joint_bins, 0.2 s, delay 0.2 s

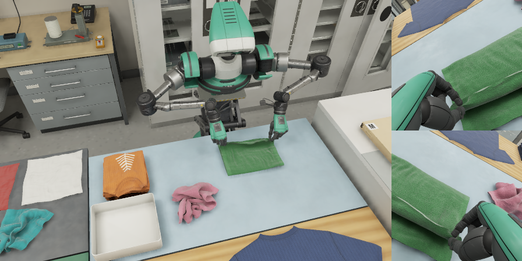R joints 82 57 -71 135 55 -81 80, 444 -91 863, -10 20 -97, 100 1 -10, 0, tips 16 40 123, 16 55 124, 6 45 63, -10 43 56, -22 42 51. L joints 115 72 -105 136 63 -64 77, 452 158 862, -9 -21 -97, -100 -2 10, 0, tips 16 -41 122, 18 -56 124, 7 -45 63, -10 -43 56, -22 -41 51. Torso joints 163. Base. Camera 1510 -416 2077, -69 12 -71, 17 98 -1

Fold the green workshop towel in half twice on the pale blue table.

124 129 126 130 122 130 130 0 128 128 128 128 128 128 128 128 128 128 128 128 128 128 128 124 129 126 130 121 130 131 0 128 128 128 128 128 128 128 128 128 128 128 128 128 128 128 128 128 128 128
